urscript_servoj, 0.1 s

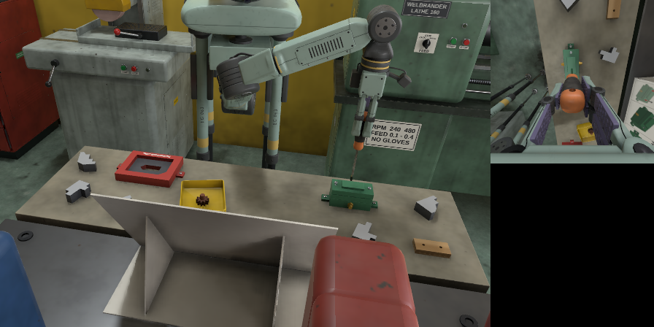R joints 7 119 -69 76 -64 115 3, 619 308 1142, 0 0 -100, 98 -22 0, 31. Torso joints 616. Base. Camera 1521 4 1594, -84 2 -54, 0 100 3
servoj([0.1154, 2.0825, -1.2059, 1.3213, -1.1139, 2.0065, 0.0584])
rq_move(189)
set_torso([0.616])
set_base([0.000, 0.000, 0.0000])

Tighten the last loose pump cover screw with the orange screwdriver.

servoj([0.1358, 2.0765, -1.1876, 1.3395, -1.1140, 2.0150, -0.4234])
rq_move(209)
set_base([0.000, 0.000, -0.0001])
